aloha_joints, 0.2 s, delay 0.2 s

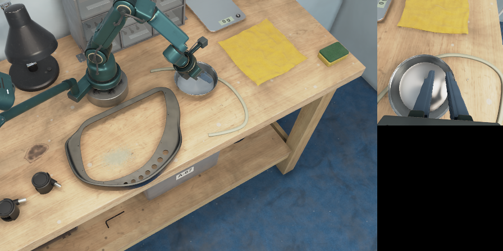R joints -21 21 114 55 28 90, 284 183 73, 25 52 -82, 91 -42 1, 22. Camera 662 -642 1194, -25 47 -84, 86 51 4
[-0.371, 0.374, 1.993, 0.961, 0.496, 1.570, 0.27]

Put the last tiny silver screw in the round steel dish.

[-0.330, 0.547, 1.788, 0.763, 0.396, 1.946, 0.27]
